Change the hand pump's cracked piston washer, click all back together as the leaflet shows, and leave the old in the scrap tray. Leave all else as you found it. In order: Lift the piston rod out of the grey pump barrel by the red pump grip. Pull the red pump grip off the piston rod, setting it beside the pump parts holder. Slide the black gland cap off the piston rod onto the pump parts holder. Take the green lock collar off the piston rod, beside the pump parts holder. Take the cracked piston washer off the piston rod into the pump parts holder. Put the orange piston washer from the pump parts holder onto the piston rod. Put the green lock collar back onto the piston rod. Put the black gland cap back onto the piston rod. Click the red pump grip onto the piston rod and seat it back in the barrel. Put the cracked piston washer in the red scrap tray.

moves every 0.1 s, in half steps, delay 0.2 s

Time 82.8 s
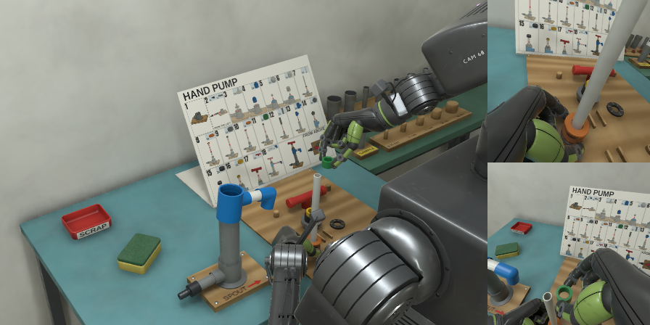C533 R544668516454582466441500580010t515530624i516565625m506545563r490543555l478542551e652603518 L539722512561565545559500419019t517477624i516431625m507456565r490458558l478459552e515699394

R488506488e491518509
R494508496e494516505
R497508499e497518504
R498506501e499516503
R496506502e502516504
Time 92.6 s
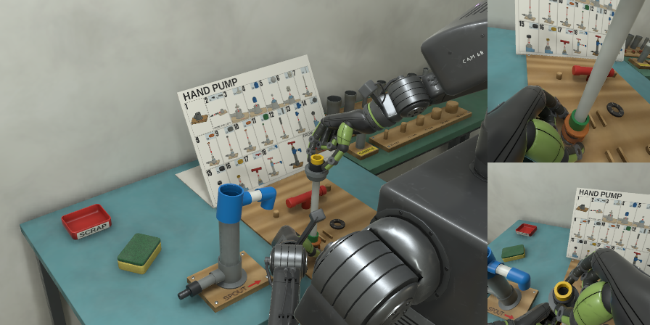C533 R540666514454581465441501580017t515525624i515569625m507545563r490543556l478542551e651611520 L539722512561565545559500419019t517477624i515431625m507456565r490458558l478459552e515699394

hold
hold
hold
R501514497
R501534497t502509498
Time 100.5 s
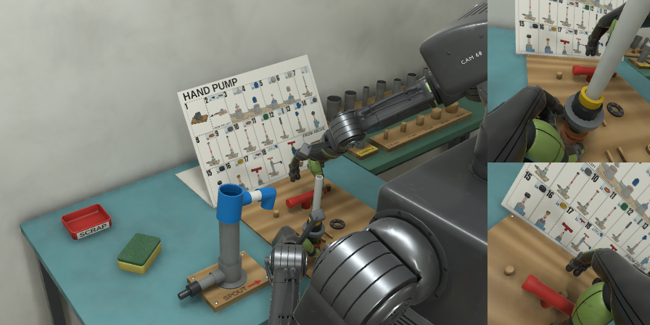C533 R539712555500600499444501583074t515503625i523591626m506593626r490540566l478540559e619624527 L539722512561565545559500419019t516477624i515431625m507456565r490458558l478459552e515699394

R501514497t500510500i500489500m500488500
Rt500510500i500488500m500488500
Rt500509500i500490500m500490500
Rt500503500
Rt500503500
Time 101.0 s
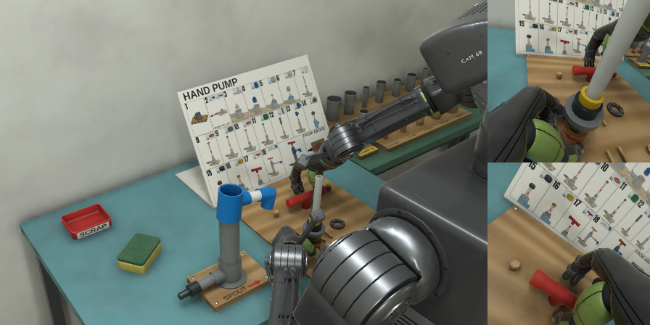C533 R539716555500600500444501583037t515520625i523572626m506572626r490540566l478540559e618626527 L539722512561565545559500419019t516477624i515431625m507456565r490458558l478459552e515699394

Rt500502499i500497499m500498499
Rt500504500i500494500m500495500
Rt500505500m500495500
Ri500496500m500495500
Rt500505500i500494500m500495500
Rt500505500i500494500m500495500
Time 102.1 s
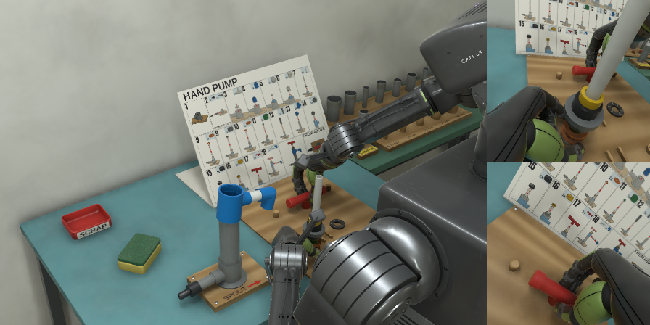C533 R539716555500600500444501583019t515527625i524561626m506561626r490540566l478540559e618626527 L539722512561565545559500419019t516477624i515431625m507456565r490458558l478459552e515699394

Ri498489496m499491495r500500497l501500497
R498496496i498488496m499490496r500500497
R498486496m499490496r500500497l500500498
R500472496t503522493r500500497l500500498
R502460490
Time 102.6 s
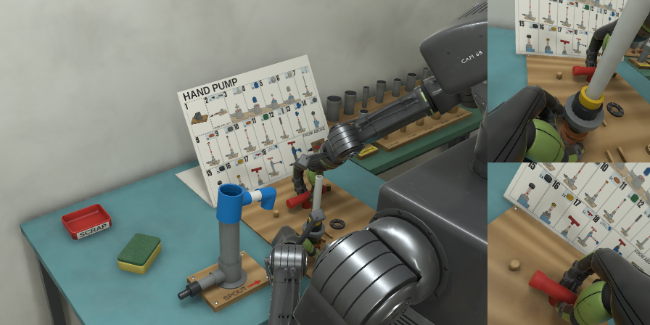C533 R539716555501600500444501583016t515530624i524560626m506561625r490540562l479540556e618626527 L539722512561565545559500419019t516477624i515431625m507456565r490458558l478459552e515699394

R502450481r500500497l500501498
R503432474e520462499
R504416467500498500500r500501498l500501498e521448497
R503406461500496500500
R504406458
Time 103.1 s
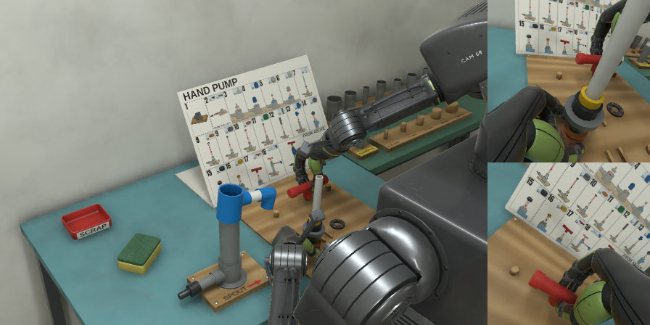C533 R540702551500600500444500583016t515529624i524560626m506561625r490540558l479541553e623616526 L539722512561565545559500419019t516477624i515431625m507456565r490458558l478459552e515699394

R504402458500498500500r499501499l500501499 Li501508498
R505406455499496498500e517452490
R504410449e516450488
R507416441r500501499l500500499e514454487 Lt499493499
R508430429498498501500
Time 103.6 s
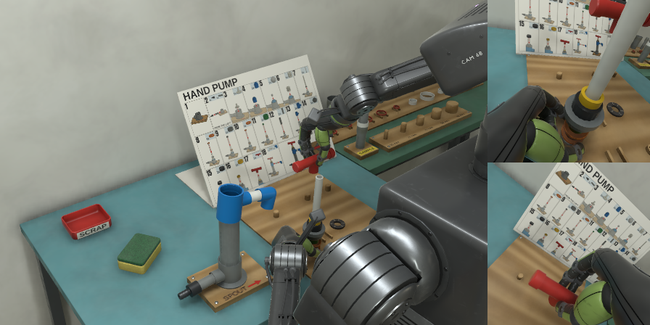C533 R541676540500600500442500581016t515529624i524560626m506561625r490541557l478542551e630604524 L539722512561565545559500419019t517477624i515431625m507456565r490458558l478459552e515699394

R508444425
R507466432
R505482446
R503494470
hold
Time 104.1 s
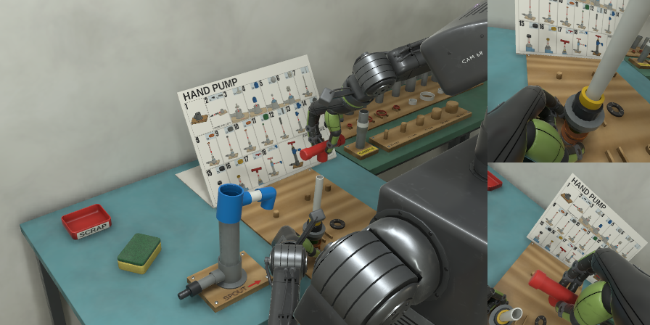C533 R543662522500600500441500581016t515529624i524560626m506561625r490542556l478542551e631597521 L539722512561565545559500419019t517477624i515431625m507456565r490458558l478459552e515699394

hold
hold
Lt499496499i500504499
Lt500499500i500500501
Lt500502500i500498500
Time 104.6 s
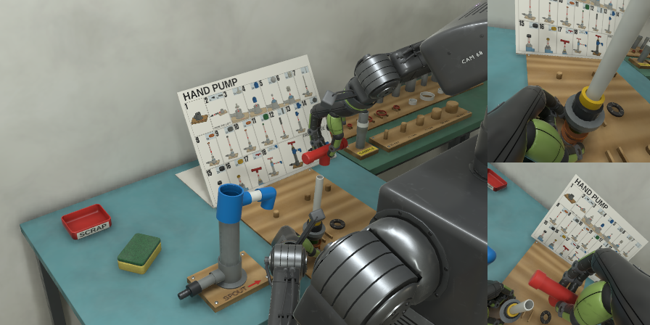C533 R543662520500600499441500581016t515529624i524560626m506561625r490542556l478542551e631597521 L539722512562565545559500419019t517477624i515431625m507456565r490458558l478459552e515699394

Lt500504500i500496500
hold
hold
Lt500502500i500497500
Lt499502500i499496500
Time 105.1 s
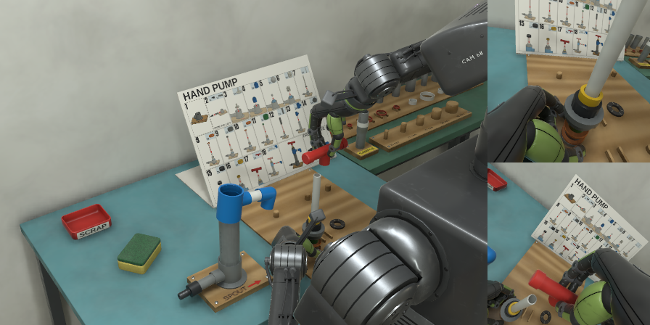C533 R543662520500600499441500581016t515529624i524560626m506561625r490542556l478542551e631597521 L539722512561565545559500419024t517481624i516428625m507456565r490458558l478459552e515699394

Lt499502500
Lt499502500
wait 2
Li500498501
L497498499
hold
Lt499500500i500498500
Lt500499500
hold
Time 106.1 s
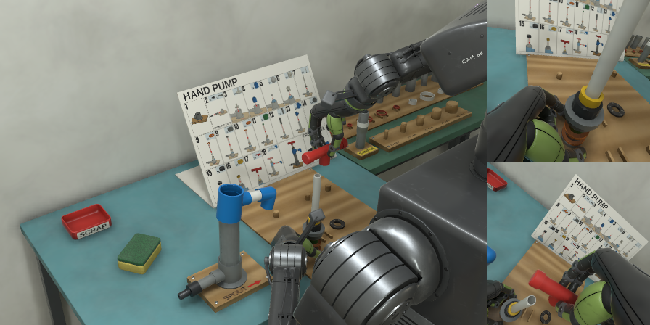C533 R543662520500600499441500581016t515529624i524560626m506561625r490542556l478542551e631597521 L539722512561565545559500419028t517483624i516425625m507456565r490458558l478459552e515699394

Lt498495500i499504500m500501510r500502508l500502508
Lt498495500
Lt498495500i499505500
Lt499495500i500506500
Li500506500
Lt499500500i500504500
Lt499496499i500505499m500500499l501500499
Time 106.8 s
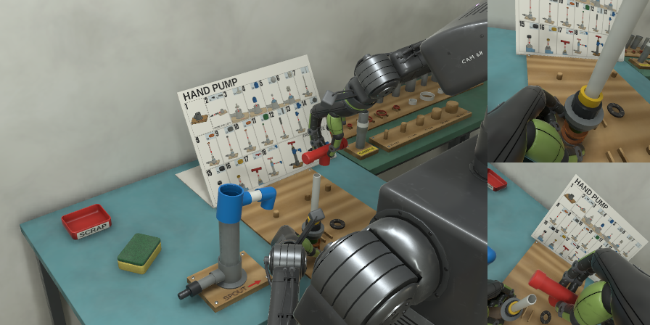C533 R543662520500600499441500581016t515529624i524560626m506561625r490542556l478542551e631597521 L539722512561565545559500419020t516478625i515429626m507457574r490460566l478461560e515699394

Rt504522493i498487496r500501500 Lt499492498i501508498m500500497r500500497l501500497
hold
Lt500490498i501508498m500500497
Lt499491498m500500497r500500497l501500498
Lm500500497l501499498
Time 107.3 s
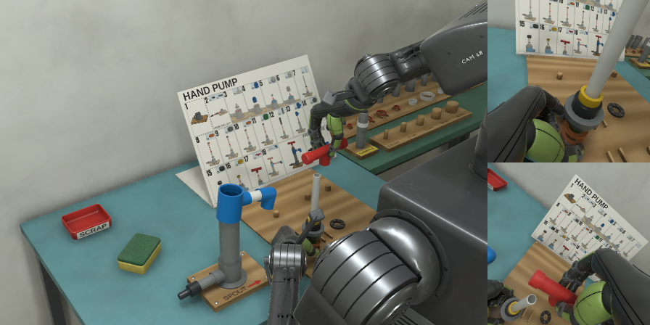C533 R543662520500600499441500581016t516529624i524560626m506561625r490543556l478542551e631597521 L539722512561565545559500419019t516477624i515431626m507457571r490460563l479461557e515699394

hold
R497496495 Lm500500497r500499497l500500498
R491500482
R486502471 Lm500500497l500500498
R483504464499500503500
R483504464e473494500 Lt500492499m500499498r500499499l500499499
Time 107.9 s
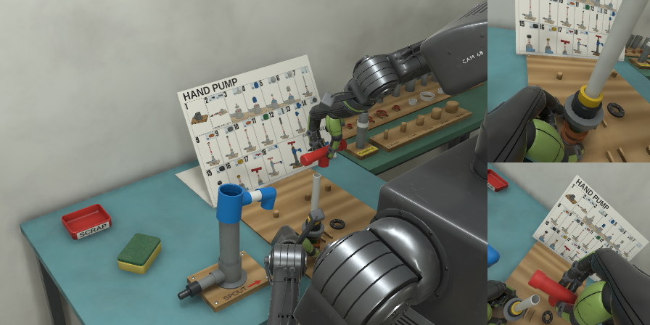C533 R542662518500600499441500581016t516529624i524560626m506561625r490543556l478542551e628596522 L539722512561565545559500419019t516477624i515431625m507456566r490460559l479460554e515699394

R491506476e482494500
R496506491e489502501
R499506498e499504503
R501506502e501504502
R501506502e501504502
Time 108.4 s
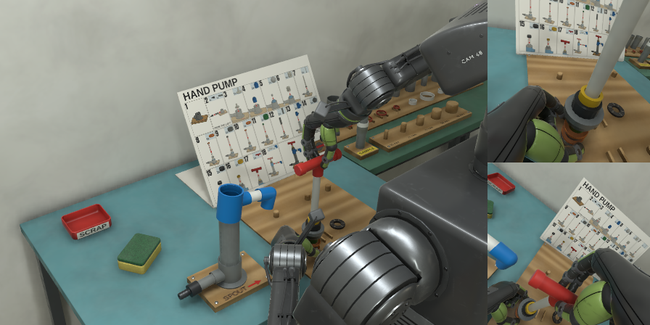C533 R539664513499600499441500581016t516529624i524560626m506561625r490543556l478542551e624596522 L539722512561565545559500419019t516477624i515431625m507455564r490459558l478459553e515699394

R500506500e501502502
R501506497
R500506496
R500504496
hold
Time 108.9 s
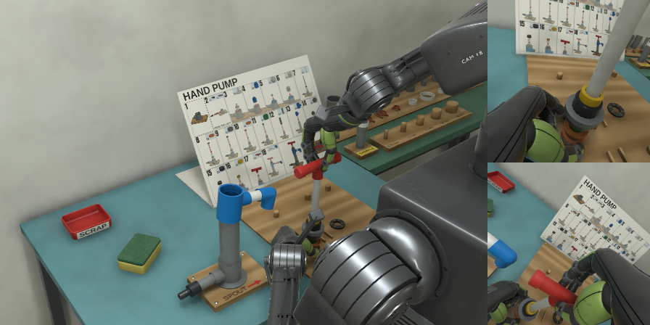C533 R539667513499600499441500581016t516529624i524560626m506561625r490543556l478542551e624597522 L539722512561565545559500419019t516477624i515431625m507455564r490459558l478459553e515699394

hold
hold
R499504498t504533487i496481492m500486493l501500501
R499512498t505541480i496477489m499481490
R501514497t505541479
R501514497t505542479i499475489
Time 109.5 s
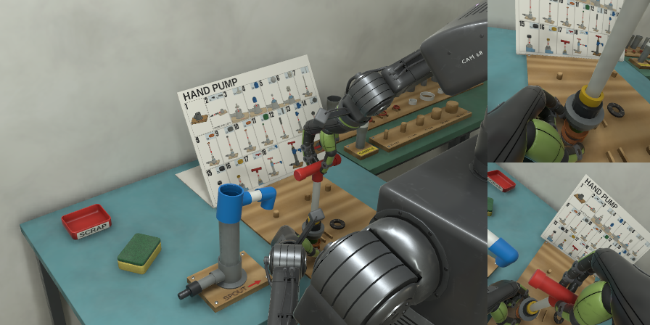C533 R539669513499600499441500581015t516530624i520561626m505560625r490543556l478542551e623598522 L539722512561565545559500419019t516477624i515431625m507455564r490459558l478459553e515699394

R501518497500500500500
R504524498
R504530498t499541479i499473488l500500499
R504534498t501541479i498475489m504484492
R504532498
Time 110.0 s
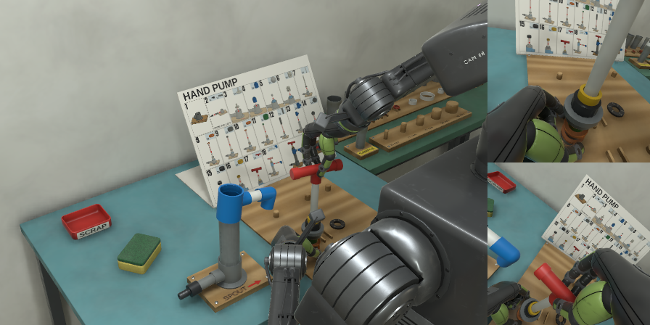C533 R539670513497600499441499581013t520531624i522561626m501556623r490543556l478542551e623599523 L539722512561565545559500419019t516476624i515430625m507455564r490459558l478459553e515699395

hold
hold
hold
R502502499t503538480i490478490m504484491
R502494499
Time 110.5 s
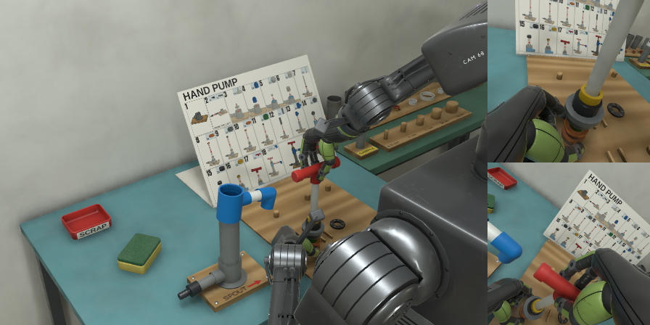C533 R539672513498600498441500581008t519533623i530558625m501555623r490543556l478542550e622600523 L539722512561565545559500419019t517476624i515430625m507455564r490459558l478459553e515699395

R500486500t504537481i492476489m504483490
R502482499t502533483i497470487m505482489
R501482497i498467485m504484489
Rt494532484m502486490
hold
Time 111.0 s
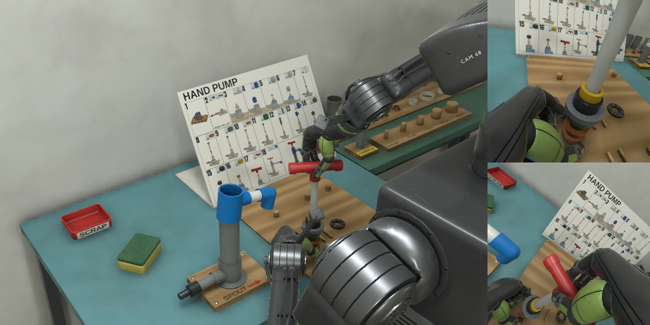C533 R539671513498600498441500581007t527537622i524565627m504553624r490543556l478542550e623599523 L539721512562564545559500419019t517477624i515430625m507455564r490459558l478459553e515699394

hold
R499490498t492531485i494473489m501488492 Lt498494499i500507499r500499499
R499486498t491527488i494476490m501490493 Lt499498500i500502500r500499500
R499486498t490524490i495477491m500492494 Lt500501500i500499500r500501500
R500488496t487522491i496478492m499494496 Lt500503500i501497500r500501500
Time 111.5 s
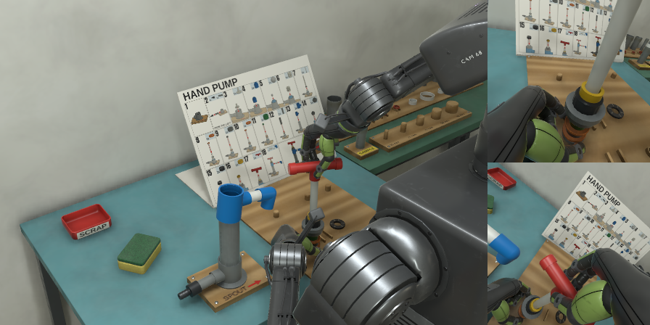C533 R539670513498600499441500581008t529535623i525564627m507553623r490543556l478542550e623599523 L539721512561565545559500419019t518477625i515430625m507455564r490458557l478459553e515699394

R500492496t485518494i498481494m500497498 Lt500506500i500494500
R501492497t485512496i496483494m500500499 L500498496t499516500i500481500m500501504r500500502l500501502
R501484497500496500500e507490497 L494488483t498514500i499479499m500501507r500501506l501502503
R501474497500494500500t488513496e511484495 L485478465i499481499m500501507l501501505
R500462496500492500500t494516495i496485495m501494497e517482494 L482466444i500496500m499500505
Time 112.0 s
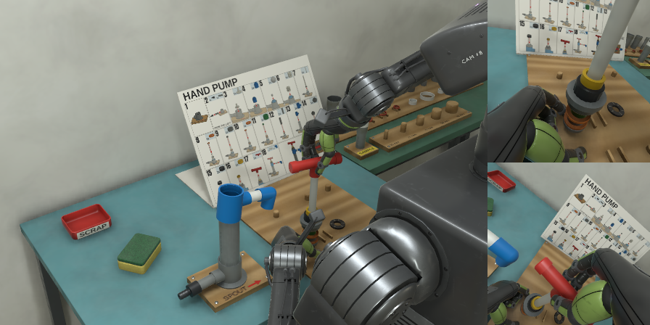C533 R539667513498600498440500580013t521531624i526562626m505557624r490543556l478542550e624597522 L538721511561565545559500419039t517490625i515414625m507457568r490460560l478460554e514699393

R500450496500490500500t499515495i496488496m501493497e523482493 L482462431i500504501m499500503r500500502l500500503
R501436497500486500500t501516495i496489497e526480490 L489466436m500500502r500500502
R501426497501484502500t502517495e530478488 L496474449l500500502
R501424497499484503500t501519494i497487495m500492496e528480489 L498480454r500500502
R502424499498484501500t501521493i497485495m500491496e525482488 L497478453
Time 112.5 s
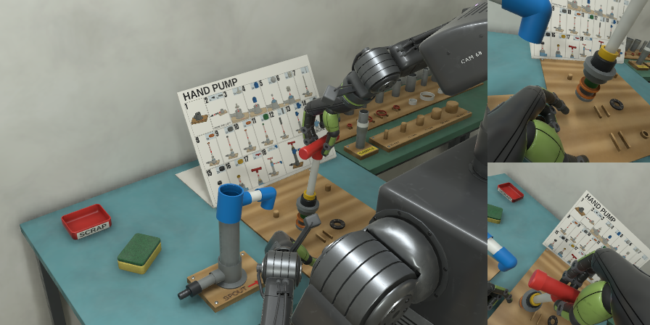C533 R539653513498600499432500573015t519530625i525561626m506557624r490543556l478542550e630592520 L534713495561565545559500420044t516494625i515412626m506457574r490460565l479461559e510699379

R502424499500484500500t500522492i497485494 L489470439500502500500
R503424496500484500500 L475462424500504500500
R500424496500482500500t500522492m499491495 L457456419500506500500e436456426
R500424496500482500500 L444454425500508500500e423440431
R498424496501484502500 L431454433498508501500e416426436
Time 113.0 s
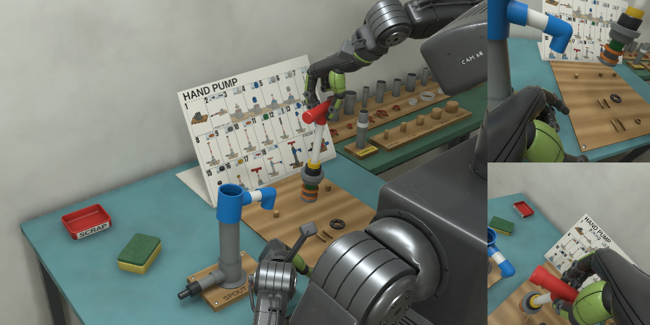C533 R540632513498600498421500561013t521531624i525561626m506557624r490543556l478542550e636588517 L528705478562565544558500418044t516493625i515413626m507457574r490460566l479461560e501693363

R496426495499484503500t500521493 L425456441498508501500
R487430491499484503500 L422454444499510503500
R474434483497486504500 L420454449499510503500
R459450475497488504500e463476491 L418448468
R446468470496492506500e454478491 L418444490498504501500
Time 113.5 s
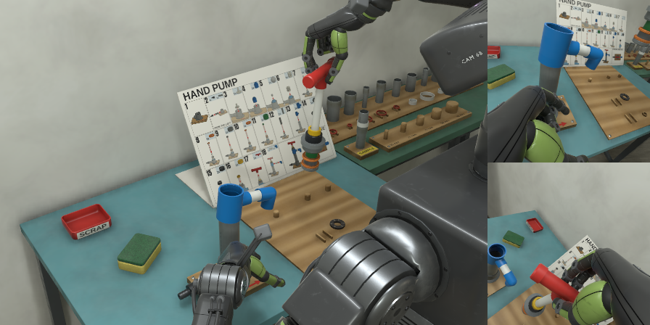C533 R536613512496600496413498549013t521531624i525561626m505556623r490543556l478542550e634583515 L508693462564567538551500414044t516493625i515413626m507457574r490460566l479461560e479669347

R441484469496496506500t501521493e450484493 L424444523
R441496469495498507500e446488495 L434446552499498503500
R439502469495500507500e448490494 L446448568499496503500
R440504467495500507500 L458452569497496504500
R442504466496500506500 L478464561
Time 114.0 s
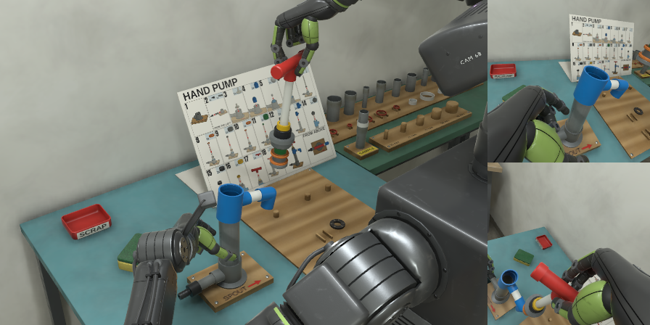C533 R519609503491599492411496545013t523531624i525562626m505555623r490543556l478542550e620579513 L488679470563568537550500414044t516493625i515413626m507457574r490460566l479461560e470662357

R444502467497500508500 L498476552499496503500
R450502470496500506500 L522490545
R459502475496500506500 L539498539
R471502481e472496489 L542502533
R481500489497500504500 L537500527
